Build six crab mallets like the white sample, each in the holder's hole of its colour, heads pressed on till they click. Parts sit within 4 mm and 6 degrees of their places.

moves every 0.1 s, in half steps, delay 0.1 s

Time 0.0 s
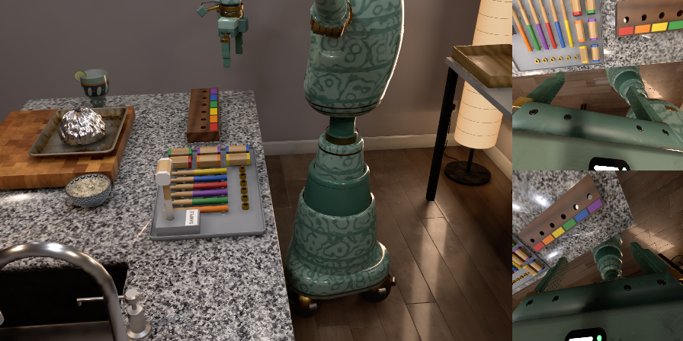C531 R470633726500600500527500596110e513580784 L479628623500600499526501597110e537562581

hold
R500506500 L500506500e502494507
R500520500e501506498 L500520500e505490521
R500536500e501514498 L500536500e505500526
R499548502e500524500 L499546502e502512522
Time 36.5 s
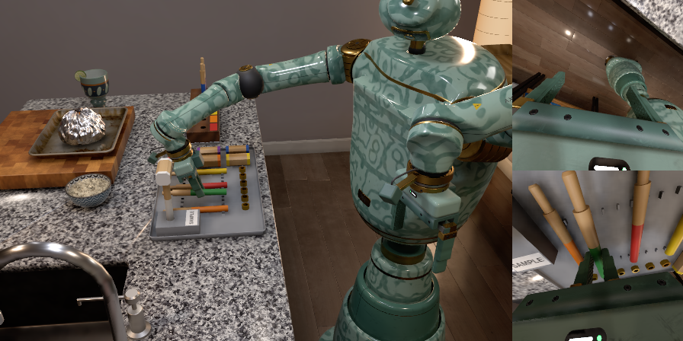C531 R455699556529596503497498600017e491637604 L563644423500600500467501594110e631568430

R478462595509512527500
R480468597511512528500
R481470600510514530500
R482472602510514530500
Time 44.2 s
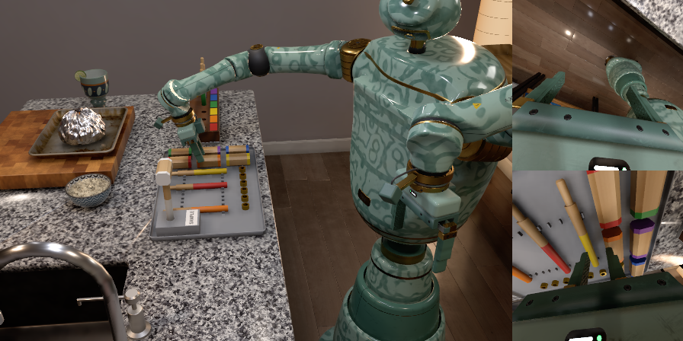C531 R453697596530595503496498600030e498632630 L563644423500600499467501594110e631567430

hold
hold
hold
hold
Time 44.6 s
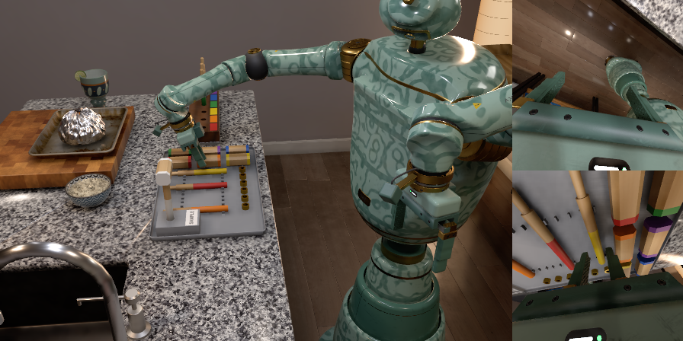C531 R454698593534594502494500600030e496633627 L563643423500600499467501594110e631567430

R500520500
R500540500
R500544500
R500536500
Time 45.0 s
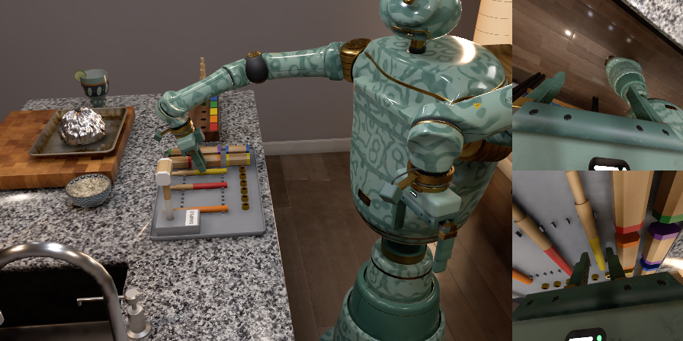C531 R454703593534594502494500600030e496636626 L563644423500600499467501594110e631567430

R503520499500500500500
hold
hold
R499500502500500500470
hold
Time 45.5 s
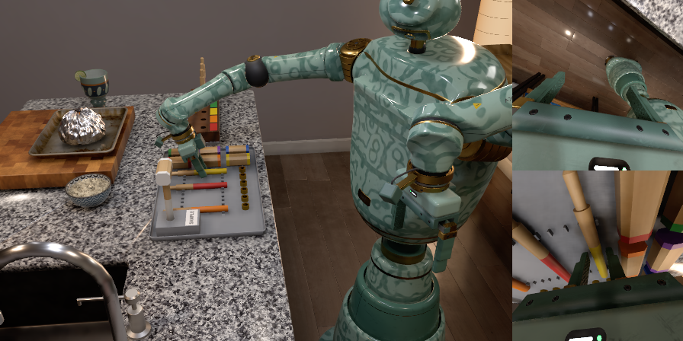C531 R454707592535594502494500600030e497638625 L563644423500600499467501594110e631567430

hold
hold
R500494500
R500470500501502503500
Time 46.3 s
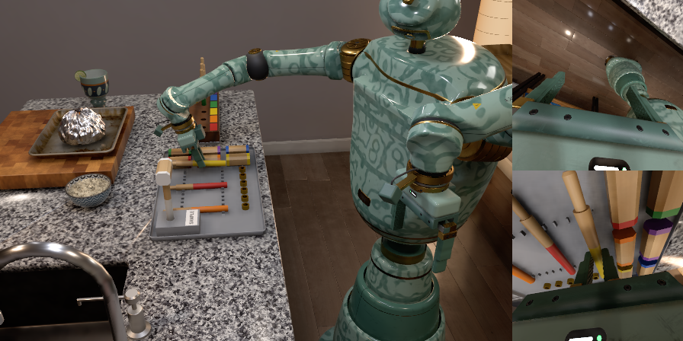C531 R453700593531595502496499600017e498633630 L563644423500600499467501594110e631567430

R479450548511514532500
R478460556510514530500
R480466563509514531500
R482472568511514532500
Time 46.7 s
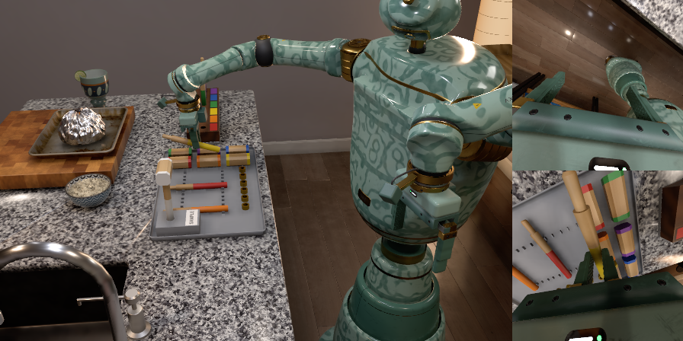C531 R449687603506599509509490599017e503627641 L563644423500600499467501594110e631567430

R483476571511514532500
R487480572511514532500
R489484573511514532500
R493486574511514532500
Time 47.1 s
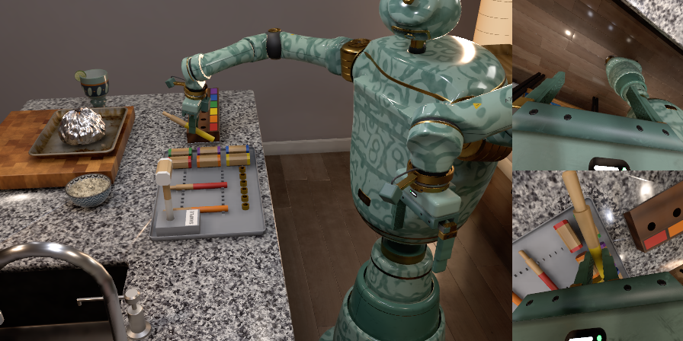C531 R445681618483597518523486596017e512625651 L563644423500600499467501594110e631567430

R495488575511514532500
R496490576511514532500
R501490575511514532500
R503492574511514532500
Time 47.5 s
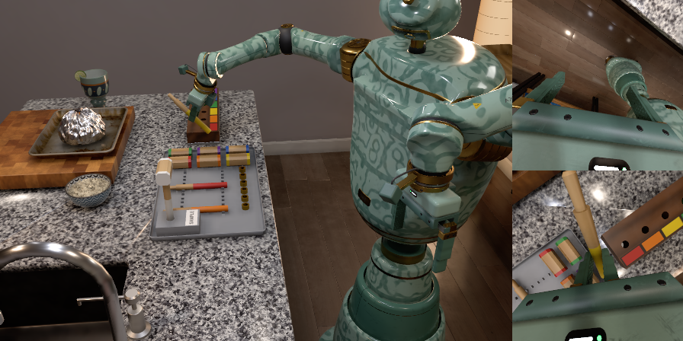C531 R444679635463588529536485592017e523625660 L563644423500600499467501594110e631567430

R505492575511514532500
R508492574511514532500
R510492573511514532500
R514492574511514532500
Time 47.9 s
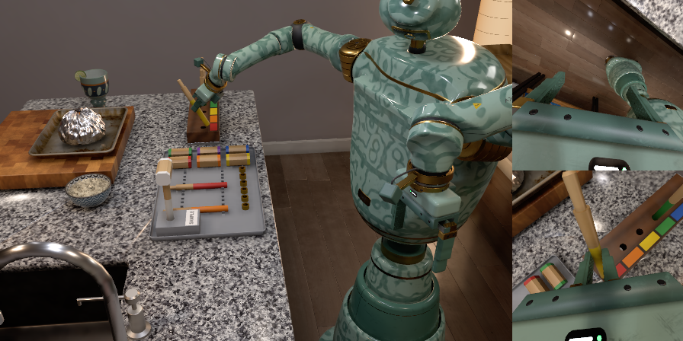C531 R445677651447575541549488586017e534623666 L563644423500600499467501594110e631567430

R516494575511514532500e544494519
R519494572511514532500e539498515
R520494570510514530500e536498512
R520492559509512527500
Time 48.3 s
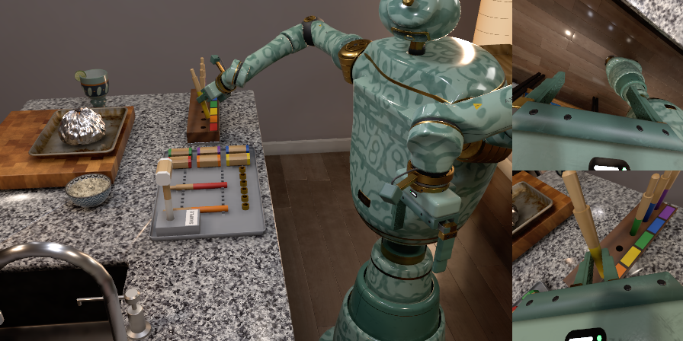C531 R448676665437559551559493580017e543622670 L563644423500600499467501594110e632568431

R519494546508510523500
R512496524
R503498508
hold
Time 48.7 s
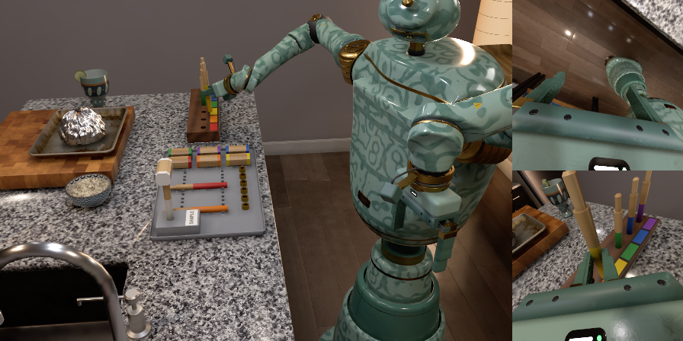C531 R452675677432543560566500575017e548621672 L563643423500600499467501594110e632568431

R500500500
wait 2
R490502513503500503500
R480506524506500507500
R475508531507500509500
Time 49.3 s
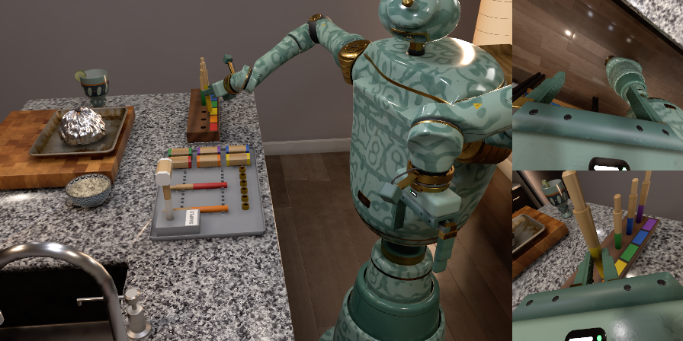C531 R452675677432543560566500575017e548621671 L563643423500600499467501594110e632568431

R477508532507500509500
R486510520506500507500
R495512509
R499516502
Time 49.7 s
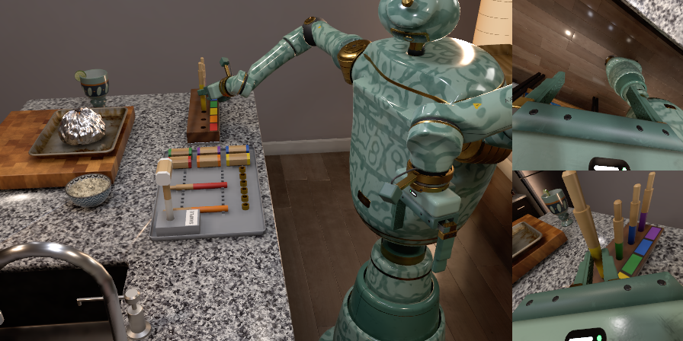C531 R447678684430535562566500575017e544622670 L563643423500600499467501594110e632568431

R500518500
R502512501
R502504501
hold
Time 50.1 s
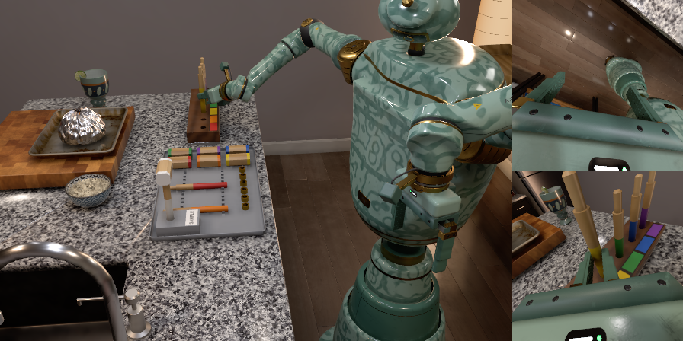C531 R446681684430535562567500575017e542623670 L563644423500600499467501594110e632568431

hold
R500518500
R500536500
R501540498
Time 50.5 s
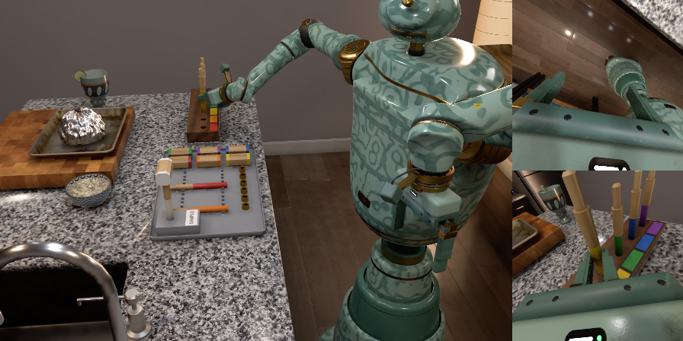C531 R446682684430535562567500575017e542624670 L563644423500600499467501594110e632568431

R502532501500500500513
R503518499
hold
R500498500
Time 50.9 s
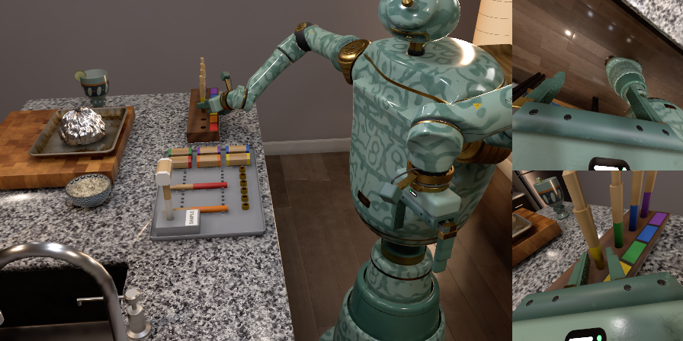C531 R446689684430535562567500575030e538626668 L563644423500600499467501594110e632568431

R503496497
R522490481
R539482459499498497500
R536484435494494487500
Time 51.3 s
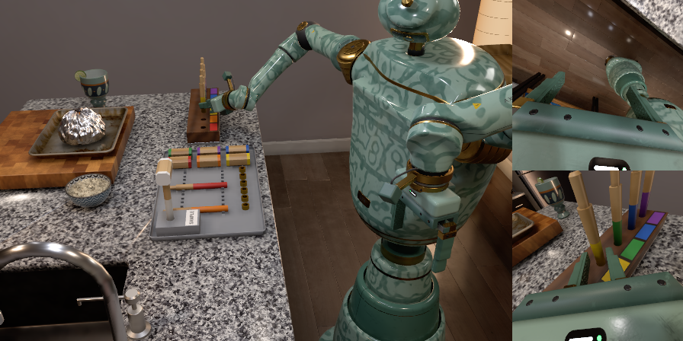C531 R450688681430535562566500575030e540625669 L563644423500600499467501594110e632568431

R522490416490488475500
R503498403486486469500
R490504398486484469500
R485508395486484469500
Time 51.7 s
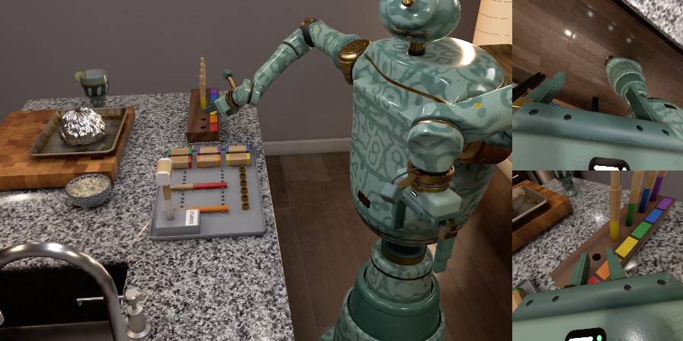C531 R453686663433552553559495580030e542623670 L563644423500600499467501594110e632568431

R486510398487484467500
R486510398487484467500e447510477
R486510398486486469500e441506471
R490510399486486469500e440504466
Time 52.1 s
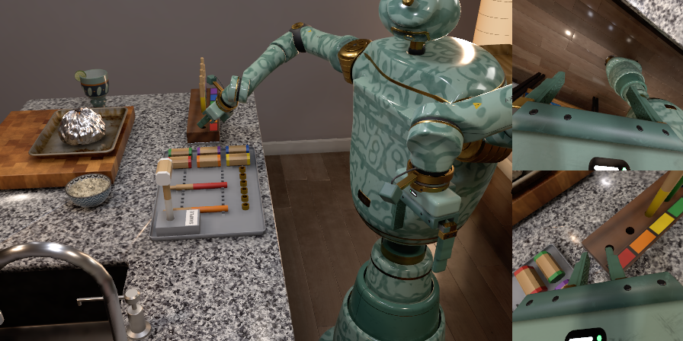C531 R450688643441569541549490587030e533626666 L563643423500600499467501594110e632568431

R492512398486484469500
R497512398486484469500
R499512399486486469500
R503512398486486469500
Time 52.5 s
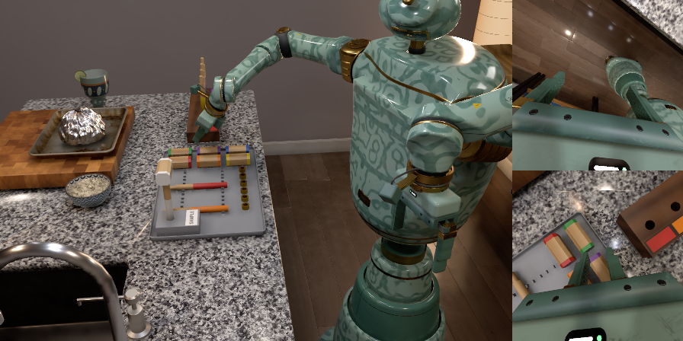C531 R448691619457587526535490593030e520627658 L563644423500600499467501594110e631568430

R506512397486484469500
R509512399486484469500
R513512400486486469500
R517510400486486469500e454500437
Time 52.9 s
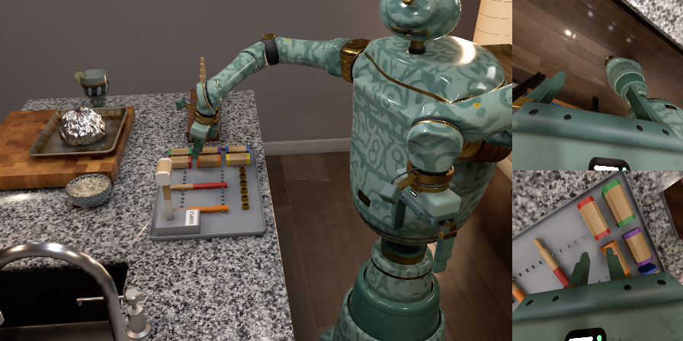C531 R449694596476596512522493597030e508629646 L563644423500600499467501594110e631568430

R520510398486486469500
R524510400486484469500
R529510402486484469500
R533508403486486469500
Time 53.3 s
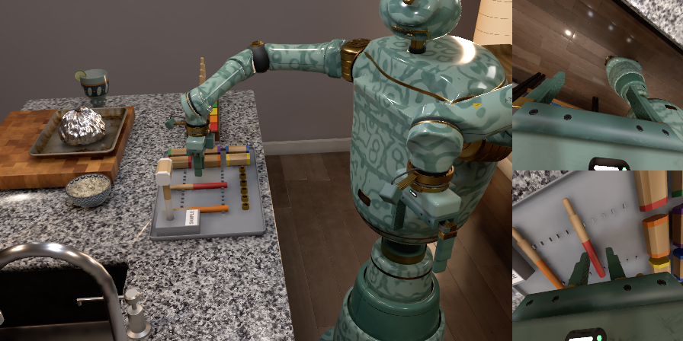C531 R453697574499600501509499600030e498630632 L563644423500600499467501594110e631567430

R539508406486486469500
R542508407486484469500
R545508410488486470500
R542506424489488474500
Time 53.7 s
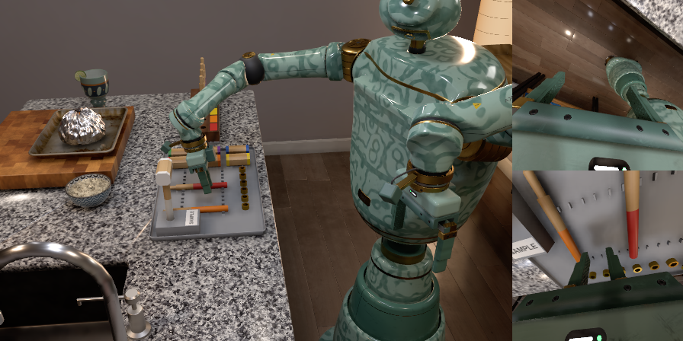C531 R462698554523597492499508600030e493633616 L563644423500600499467501594110e631567430

R535504443491490479500
R522502470494494489500
hold
hold
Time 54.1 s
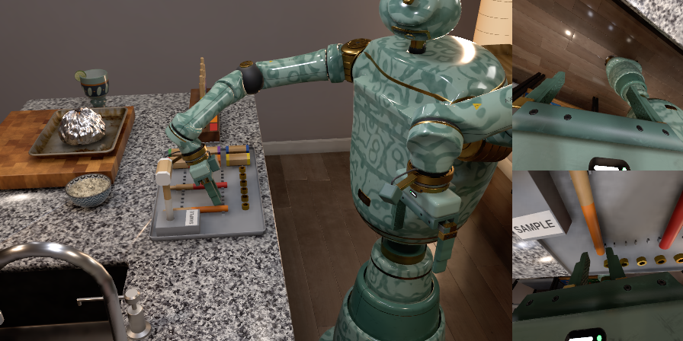C531 R468699543535593489494514599030e491636606 L563644423500600499467501594110e631567430

hold
R484510498
R467522498502500501500
R458528497
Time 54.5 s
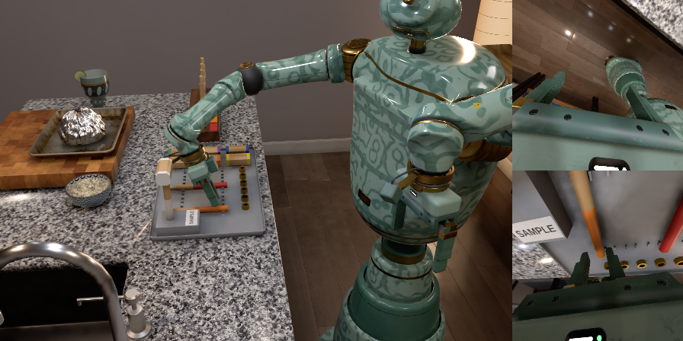C531 R465701543535593489494514599030e491637605 L563643423500600499467501594110e631567430

R458526497
R468522498
R478514500
R487506499
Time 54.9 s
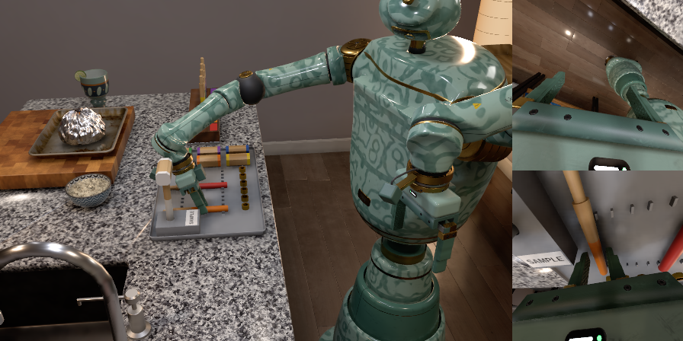C531 R458706543535593489494514599030e491640596 L563644423500600499467501594110e631567430

R496502500
hold
R499502502500500500470
hold
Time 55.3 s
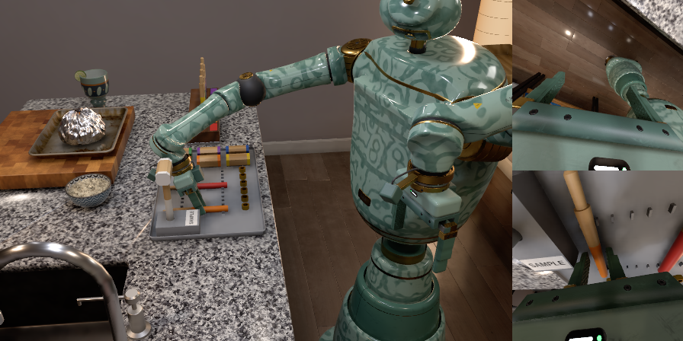C531 R457707543535593490494513599025e491640594 L563644423500600499467501594110e631567430

hold
hold
R504498500
R527484502
R549466506499502502500
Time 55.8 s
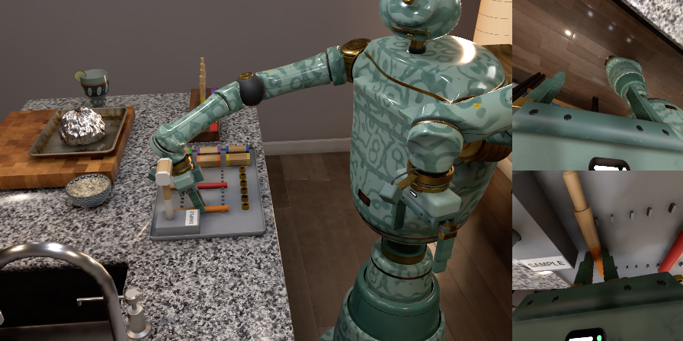C531 R457706543535593490494513599017e491640594 L563644423500600499467501594110e631567430

R543458521502504507500
R522458537504504512500
R490460558507508522500
R467462579508512529500
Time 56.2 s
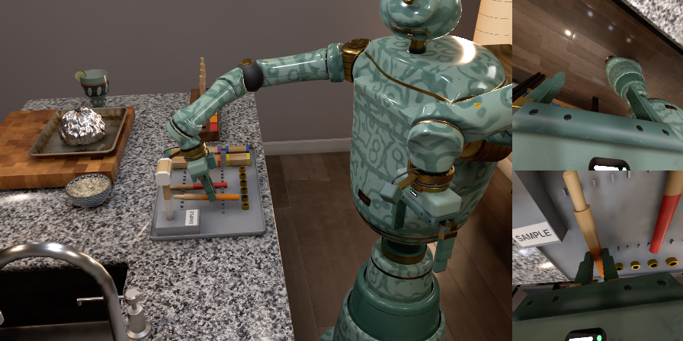C531 R464698548527596491496511599017e491635609 L563644423500600499467501594110e631567430

R458464591509512533500
R459466594510512534500
R461468594510512534500
R463472595510512534500
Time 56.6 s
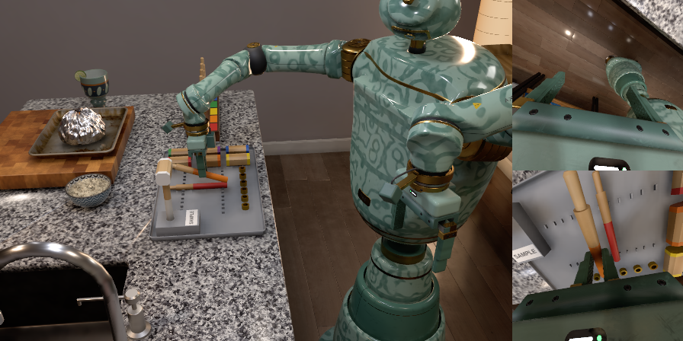C531 R456691568502600496503504600017e495629626 L563643423500600499467501594110e631567430

R466472598510512534500
R470474600510512534500
R474476601509512533500
R478476601509514533500
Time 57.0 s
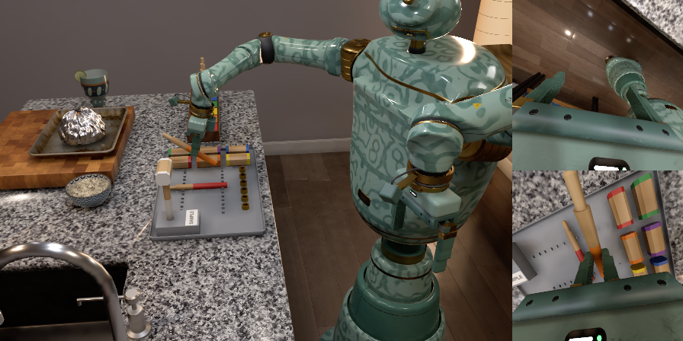C531 R449686586479598503511499599017e504626642 L563644423500600499467501594110e631567430

R484478603510514534500
R488480603510512536500
R493480602510512536500
R498482604510512534500
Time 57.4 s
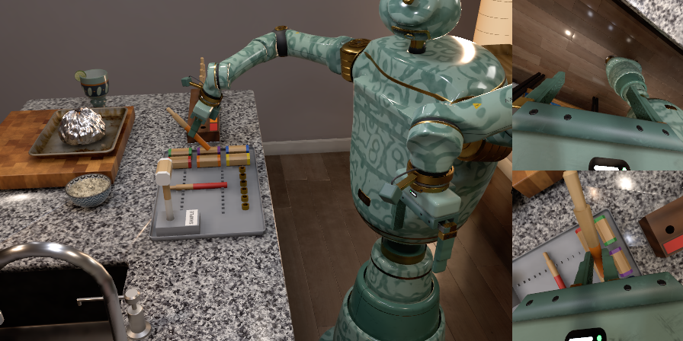C531 R445680611453587514523496597017e517625656 L563644423500600500467501594110e631567430

R503484604510512534500
R507484604510512534500
R512486603510514534500
R518488603510514534500
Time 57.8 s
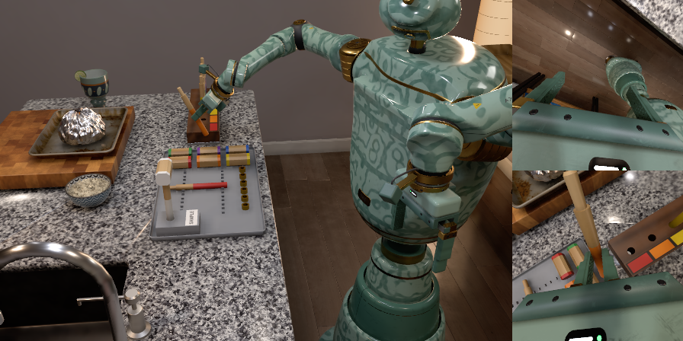C531 R446677631436573524531496595017e533623666 L563644423500600499467501594110e631567430

R523490601510512536500e577490528 Le499500502
R529490597509512533500e571494521
R528492584508510529500
R527496564508508524500
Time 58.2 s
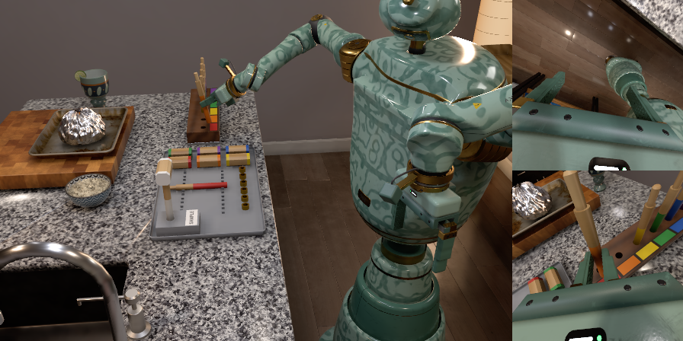C531 R452675655422551537542499591017e549621672 L563643423500600499467501594110e631567430

R517498534
R505498510
hold
hold
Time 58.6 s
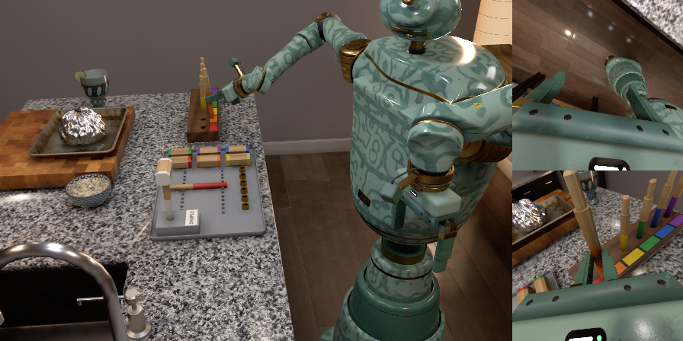C531 R455675662419544540545500589017e555620673 L563643423500600499467501594110e631567431

hold
hold
R489502511502500505500
R477506521505500508500
R471508525506500511500
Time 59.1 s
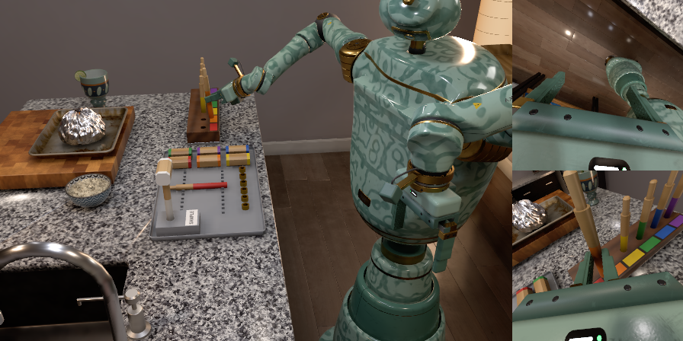C531 R454675663419542540545500589017e554620673 L563644423500600499467501594110e631567431

R470508523506500511500
R481510516
R493510508501500503500
R499516504
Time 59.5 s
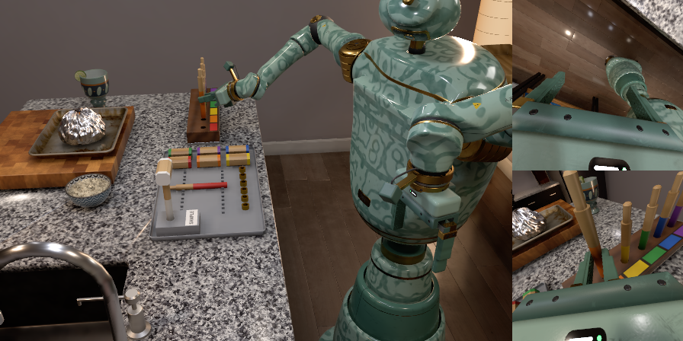C531 R448677667416535542545500589017e549622672 L563644423500600499467501594110e631567431

R500520500
R501514498
hold
hold
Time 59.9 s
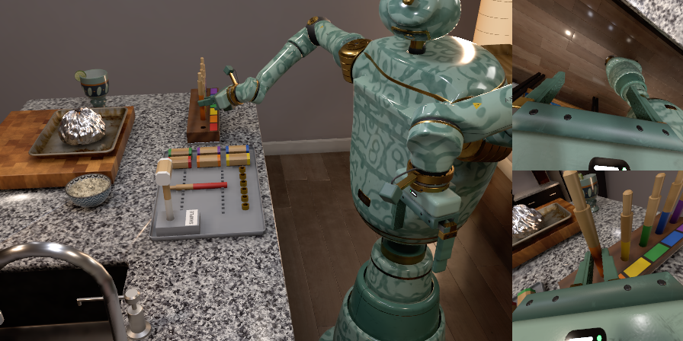C531 R447681668416535542545500589017e548622671 L563644423500600499467501594110e631567431

R502498501
R502502501
R500518500
R500534500
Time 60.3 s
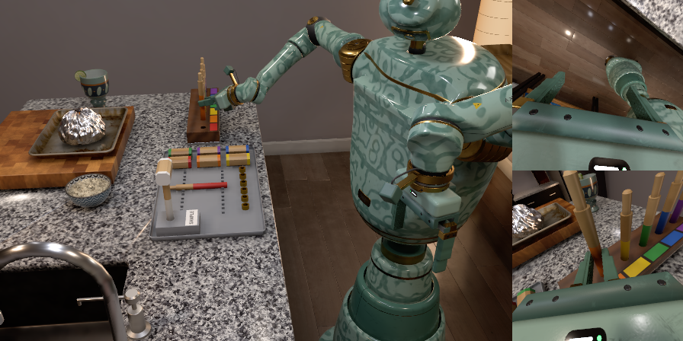C531 R448681668416535542545500589017e548622671 L563644423500600499467501594110e631567431

R500538500
R502532501500500500513
R501518498
hold
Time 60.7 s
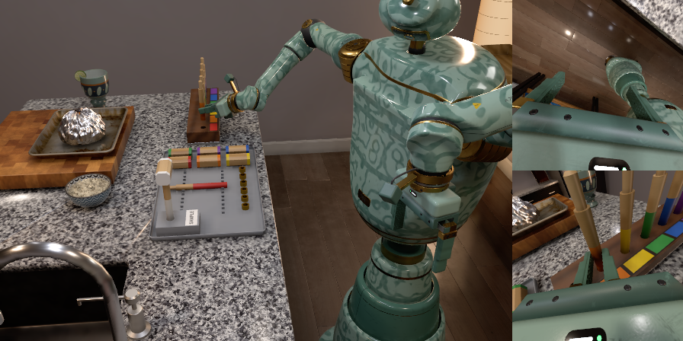C531 R447688668416535542545500589017e543624670 L563644423500600499467501594110e631567431

hold
R504496500
R526490489
R549482474500500496500
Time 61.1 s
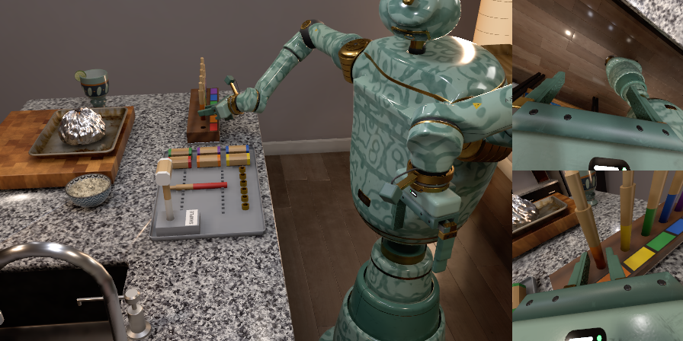C531 R448689668416535542545500589030e543624670 L563644423500600499467501594110e631567431

R551480457498496484500
R537484444496492473500
R517490434494492466500
R505494427492492465500
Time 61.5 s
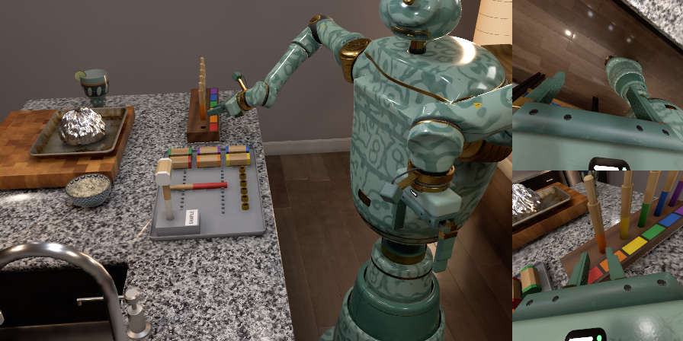C531 R457685659419544539542497591030e550621672 L563643423500600499467501594110e631567431

R495496423492490465500
R491498424493490463500
R488500425493490463500
R488504425492490465500
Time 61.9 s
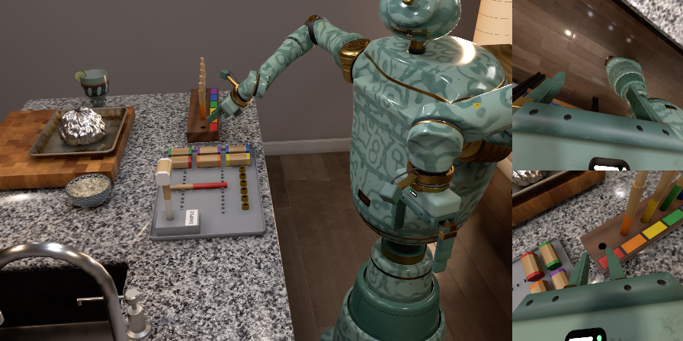C531 R457685643432566531534491594030e544622670 L563644423500600499467501594110e631567431

R490506425492492465500
R490508425492492465500
R490508425492492465500
R492508426492490465500e429504455
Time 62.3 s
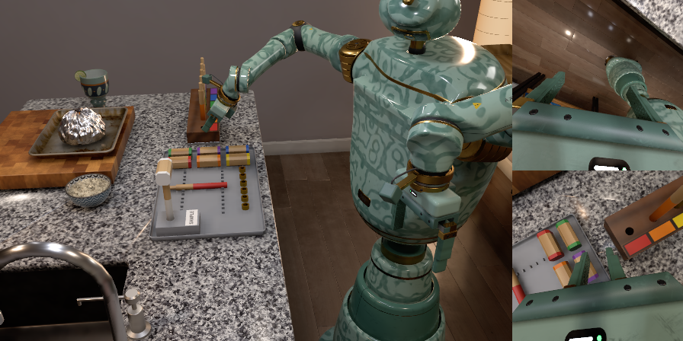C531 R454685629447582524526489596030e531625665 L563644423500600499467501594110e631567431

R495510425492490465500
R495510425492492465500
R498514426493492463500
R498514426492490465500
